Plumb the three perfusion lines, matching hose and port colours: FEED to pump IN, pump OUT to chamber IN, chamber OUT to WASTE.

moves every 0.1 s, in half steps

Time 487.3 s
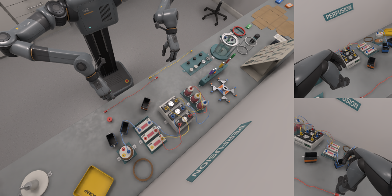C566 R463686336515598509551500414022t517517608i526568609m506544575r487540566e351632369 L546671396476596483444501583033t517478623i526429624m506429624r487460567e546641514

R542532537498504504500t500510499i499495500 L522490535498500502500
R540532536498504504500t500507500i500499500e541524480 L522490535500500504500
R540532538498506506500t501506498i499491496m500500498r500500499e547522483 L522490535500500504500
R540532538496506506500t500498500i500498500m500500499r500500501e551524483 L524490537
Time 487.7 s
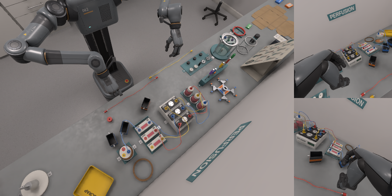C566 R472694344511599507548501412010t517527607i525562607m506544574r487540566e361637365 L550669404474595482444500583033t517478623i526429624m506429624r487460567e543633522

R540532538496504506500t500501500i500500501m500500501 L522492537500500502500
R540530540498504506500t500502501m500500501r500500501 L522488535498500504500
R538534540498506506500t501503499i500498499 L522490535
R538532540498506504500t500499500i500501500 L522490535500500502500
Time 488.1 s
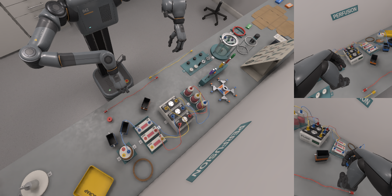C566 R481701353507600504544501410009t518528607i525562608m506544575r487540567e373644362 L555667411473594481444500583033t517478623i526429624m506429624r487460567e538623530

R538532540498504504500t500501500i500501500 L522490535500500504500
R538532538496504506500 L522490535498500504500
R538532538496504506500e562518502 L522490535
R538532538498506506500 L524490537500498502500
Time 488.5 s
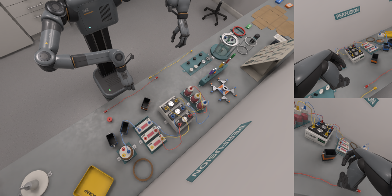C566 R489708362503600502541500409009t518528608i526564609m506544575r487540567e386649362 L560664419471594480444500583033t517478623i526429624m506429624r487460567e530609533

R538534536498506504500 L522488535498498502500
R532540530498504504500 L520490533498500502500
R523546523498502504500 L516492527
R513552515 L511494521500500502500
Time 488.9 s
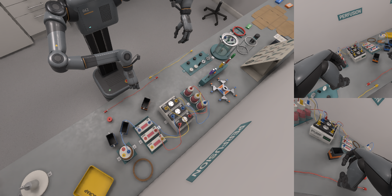C566 R495717368500600500539500408009t518528608i526564609m506544575r487540567e398655364 L564662426470593479443501582033t517478623i526429624m506429624r487460567e525603535

R506558506e513524509 L507496512
R502560500e508522508 L504498504
R500558500e506524508
R500552500e504524508
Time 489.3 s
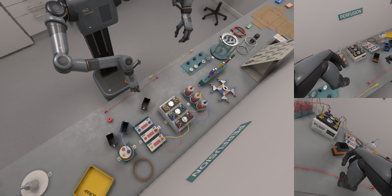C566 R496730368500600500539500408009t518528608i526564609m506544575r487540567e400660366 L565662427469593479443500582033t517478623i526429624m506429624r487460567e524602535

R500542500e504520508
R498530500
R498516500
R500508502
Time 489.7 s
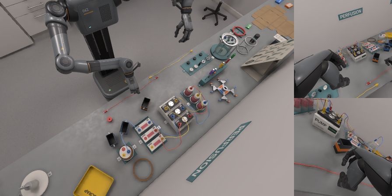C566 R496736368500600500539500408009t518528608i526564609m506544575r487540567e400664367 L565662427469593479443500582033t517478623i526429624m506429624r487460567e524602535

R500502500
hold
hold
R500510498
R502522498
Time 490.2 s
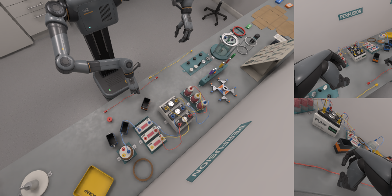C566 R496737368500600500539500408009t518528608i526564609m506544575r487540567e400664368 L565662427469593479443500582033t517478623i526429624m506429624r487460567e524602535

R502534496
R502540494
R504538496
R502532498500502500500e510510507
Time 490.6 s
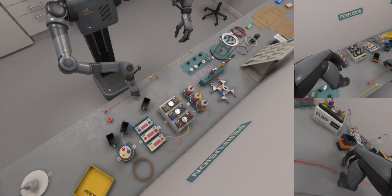C566 R496745367500600500539500408009t518529608i526564609m506544575r487540567e402668370 L565662427469593479443500582033t517478623i526429624m506429624r487460567e524602535

R500524498
R500518500
R500512500
R500508500
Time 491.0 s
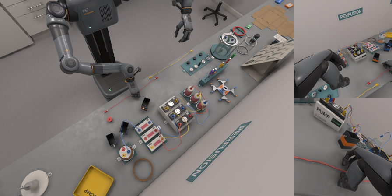C566 R497749367500600500538500408009t517529607i526564609m506544575r487540567e403670371 L565662427469593479443500582033t517478623i526429624m506429624r487460567e524602535

L500500500
hold
hold
Rt500504501i500496501
R498504500
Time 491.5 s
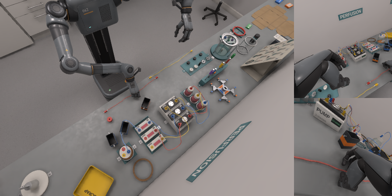C566 R497749367500600500538500408008t517529607i525564609m506544575r487540567e403670371 L565662427469593478443500582033t517478623i526429624m506429624r487460567e524602535

Ri500495500
Ri500495500
Rt500501500i500495500
Rt500502500i500495500
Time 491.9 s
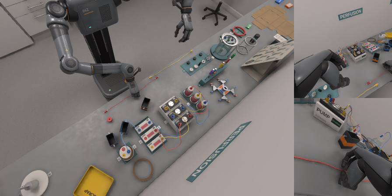C566 R497749367500600500538500408001t517533607i525557609m506544575r487540567e403670371 L565662427469593478443500582033t517478623i526429624m506429624r487460567e524602535

Rt500503500i500495500
Ri500495500
Rt500503501
Rt500503501i500497501
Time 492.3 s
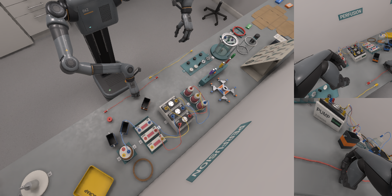C566 R497749367500600500538500408000t517536607i524551608m506544575r487540567e403670371 L565662427469593479443500582033t517478623i526429624m506429624r487460567e524602535

R498500498t500503501i500496500
R498496498t500504500
R500492498t500505500
R500486500t500503498i500497497r500500499
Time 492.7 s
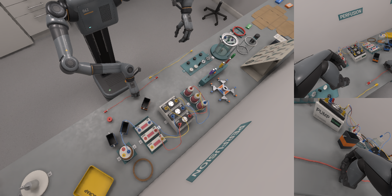C566 R497748367500600500538500407000t518537609i524550610m506544575r487540567e403669370 L565662427469593479443500582033t517478623i526429624m506429624r487460567e524602535

R500478500t500505497i499494496m500500497r500500497
R500474500
R500468502m500500497r500500497
R500466500m500500497r500500497e496482492
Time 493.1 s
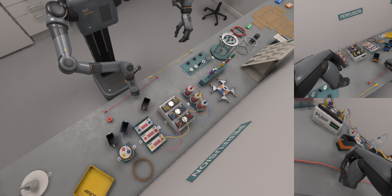C566 R497743367500600500538500408000t518537608i524550610m506544572r487540564e402667369 L565662427469593479443500582033t517478623i526429624m506429624r487460567e524602535

R498476498m500500497r500500497e498486494
Rm500500497r500500497e500490496
Rm500500497r500500497
Rm500500497
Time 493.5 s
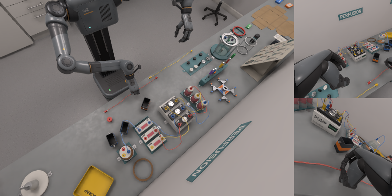C566 R496739367500600500538500407000t518537608i524550610m506544568r487541560e402665368 L565662427469593479443500582033t517478623i526429624m506429624r487460567e524602535

Rm500500497r500501498
R500500502
R500496502r500501499 L498500498
R500492500r500501499 L496502496
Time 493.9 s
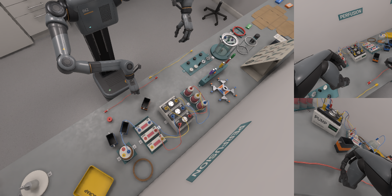C566 R496739367500600500538500408000t518537608i524550610m506544566r487542558e402665368 L565662426469593479443500582033t517478623i526429624m506429624r487460567e524602535

R500482500 L492504492
R500474500 L491504487
R498462500 L487506483
R498448502 L483510477502500498500
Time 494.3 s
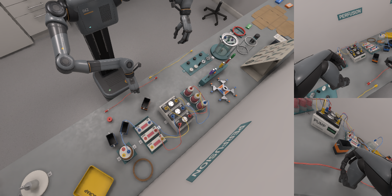C566 R496734367500600500538500407000t518537608i524550610m506544566r487542558e401663367 L563663424469593479443500582033t517478623i526429624m506429624r487460567e526603534

R500434502 L482512473
R500424502e495464488 L480512471
R500414502e493454486 L478512467500500498500
R500406502 L478514467
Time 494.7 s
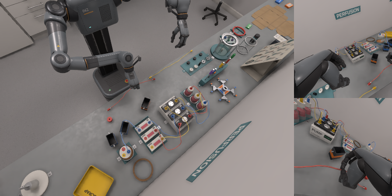C566 R496717367500600500538500408000t518537608i524550610m506544565r487542558e399655364 L559666417471593480443500582033t517478623i526429624m506429624r487460567e531610533

R498402504 L478514467502500498500
R498400502 L478512465
R498400502500498500500e496452492 L478510465500500498500
R498400500e500450494 L476512468
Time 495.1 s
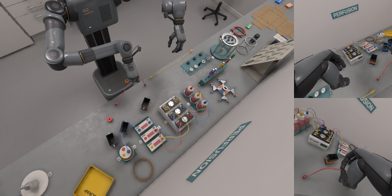C566 R496695368500600500539500408000t518537608i524550610m506544565r487542558e398646362 L554669410471594481443500582033t517478623i526429624m506429624r487460567e538625529

R494400498e498454496 L474512470500500498500
R490400491500502502500e496458498 L471510474
R489404487e494456498 L469510478500500498500
R485406481500502500500e490456499 L467512482
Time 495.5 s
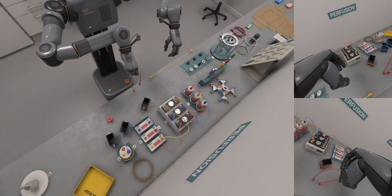C566 R494673366500600500538500408000t518537608i524550610m506544565r487542558e397636362 L548671404473594481443500582033t517478623i526429624m506429624r487460567e542634525

R481406477500504500500e486460499 L465510484502502498500
R478408473e484458501 L463508486
R476412470500504500500 L465510488
R476416468500504500500 L469508490
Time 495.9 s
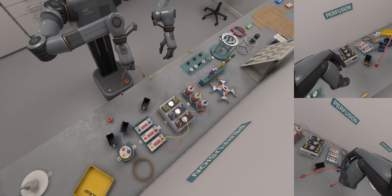C566 R490653360500600500536500407000t518537608i524550610m506544565r487542558e394627362 L540673401473595482444500583033t517478623i526429624m506429624r487460567e544638521

R480424473 L472506494500500498500
R483436477500502500500 L478506495
R485448481500504500500e488466505 L484504495
R489460485e485456509 L490504497
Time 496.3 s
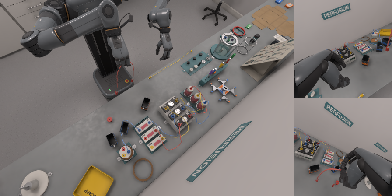C566 R486638355500600500534500406000t518537608i524550610m506544565r487542558e391620363 L535675400474595482444500583033t517478623i526429624m506429624r487460567e544640519

R493472490 L494502500
R494482494
hold
hold
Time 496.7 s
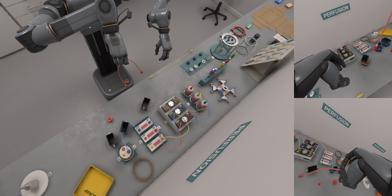C566 R485634353500600500533500406000t518537608i524550610m506544565r487542558e390616364 L534675400474595482444500583033t517478623i526429624m506429624r487460567e544641519

R500500500
hold
hold
hold
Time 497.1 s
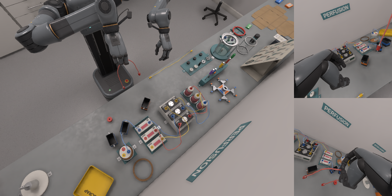C566 R485634353500600500533500406000t518537608i524550610m506544565r487542558e390616364 L535675400474595482444500583033t517478623i526429624m506429624r487460567e544641519

hold
hold
hold
B507500493
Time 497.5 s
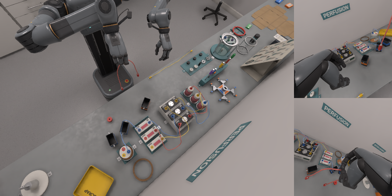C566 R485634353500600500533500406000t518537608i524550610m506544565r487542558e390616364 L535675400474595482444500583033t517478623i526429624m506429624r487460567e544641519

B519500481
L500502494 B533499465
R503508484 L503506486 B544498451
R501508482502502500500 L501506484 B552497444
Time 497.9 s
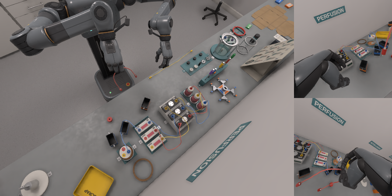C566 R480634338500600499525499403000t518537608i524550610m506544565r487542558e386616356 L534675379473595484451500587033t517478623i526429624m506429624r487460567e554641497

R497504490 B556497442
B555497444
B549497450
B541498459
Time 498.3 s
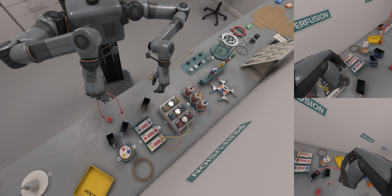C566 R466634307500600500507500400000t518537608i524550610m506544565r487542558e377616342 L526675339470595490467500594033t517478623i526429624m506429624r487460567e566641452

B529498472
R500496508 B515499486
R501494510 L501496510
hold
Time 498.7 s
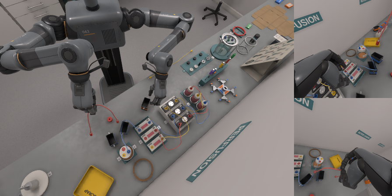C566 R460635297500600500501500400000t518537608i524550610m506544565r487542558e374616338 L522675326470595492472499596033t517478623i526429624m506429624r487460567e569641437

hold
hold
hold
hold
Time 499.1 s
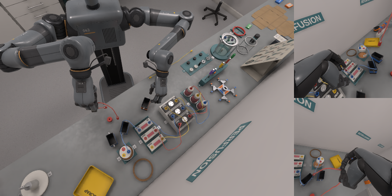C566 R461634298500600500502500400000t518537608i524550610m506544565r487542558e374616338 L523675327470595491472500596033t517478623i526429624m506429624r487460567e569641438

hold
hold
R502498504
R500500498
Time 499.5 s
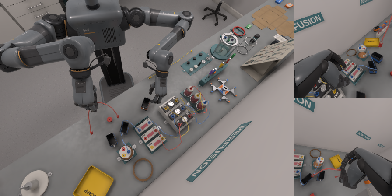C566 R461634299500600500502500400000t518537608i524550610m506544565r487542558e374616338 L523675328470595491472500596033t517478623i526429624m506429624r487460567e569641438

hold
hold
hold
L490500499
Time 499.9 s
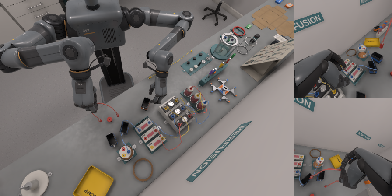C566 R461634298500600500502500400000t518537608i524550610m506544565r487542558e374616338 L522675327470595491472500596033t517478623i526429624m506429624r487460567e569641438

R500500502 L478504495
L461508488
L445512483
L429516478
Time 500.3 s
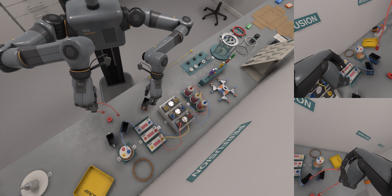C566 R461634298500600500502500400000t518537608i524550610m506544565r487542558e374616338 L514677325470595491472500596033t517478623i526429624m506429624r487460567e568647431

L419518477
L425516477
L437512482
L457508487
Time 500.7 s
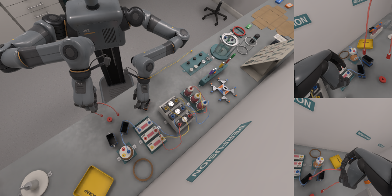C566 R460634298500600500502500400000t518537608i524550610m506544565r487542558e374616338 L498680320470595492472500596033t517478623i526429624m506429624r487460567e564655417

L474506492
L488502497
hold
hold
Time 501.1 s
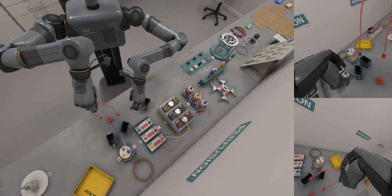C566 R461634298500600500502500400000t518537608i524550610m506544565r487542558e374616338 L495681319470595491472500596033t517478623i526429624m506429624r487460567e562657414

hold
hold
hold
hold
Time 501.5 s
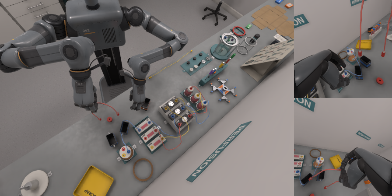C566 R461634298500600500502500400000t518537608i524550610m506544565r487542558e374616338 L495681319470595491472500596033t517478623i526429624m506429624r487460567e562657414

hold
hold
hold
hold
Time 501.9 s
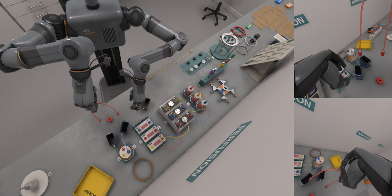C566 R461634298500600500502500400000t518537608i524550610m506544565r487542558e374616338 L495681319470595491472500596033t517478623i526429624m506429624r487460567e562657414

hold
hold
hold
hold
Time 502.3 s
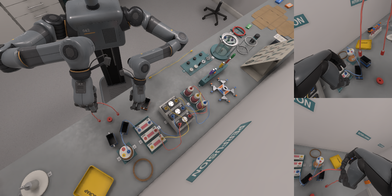C566 R461634298500600500502500400000t518537608i524550610m506544565r487542558e374616338 L495681319470595491472500596033t517478623i526429624m506429624r487460567e562657414

hold
hold
L498500498
L493498490
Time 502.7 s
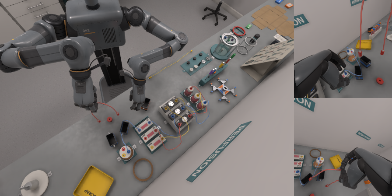C566 R461634298500600500502500400000t518537608i524550610m506544565r487542558e374616338 L495681319470595491472500596033t517478623i526429624m506429624r487460567e562657414

L483496479498500502500
L470494462496500502500
L459492447496500502500e473504444
L455492447496500504500
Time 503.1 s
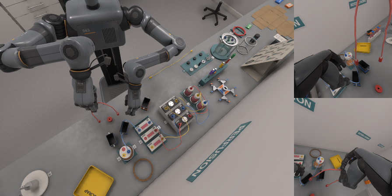C566 R461634298500600500502500400000t518537608i524550610m506544565r487542558e374616338 L487680310468594489472501596033t517478623i526429624m506429624r487460567e558659405

L456492457
L462494472498500502500
L467496484
L476498493
